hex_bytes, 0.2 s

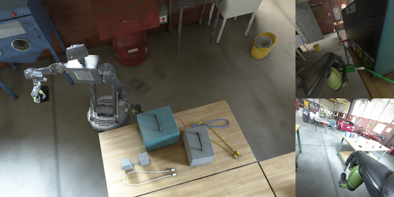R -1029 1702 1007, 21 91 -36, -42 -25 -87, 16, tips 17 25 106, 17 68 107, 6 44 74, -10 40 66, -22 39 59. L -192 1992 990, 28 88 -38, -94 17 -29, 0, tips 15 -36 106, 21 -54 109, 7 -45 62, -10 -43 55, -22 -42 51. Base. Camera 2040, -5 86 51, 100 6 0

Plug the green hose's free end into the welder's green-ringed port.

8007FA7FC800800800D5E8008008008008008008008008008008008008008008008417E284E8597AA68FFFF800800800800800800800800800800800800800800800800800800
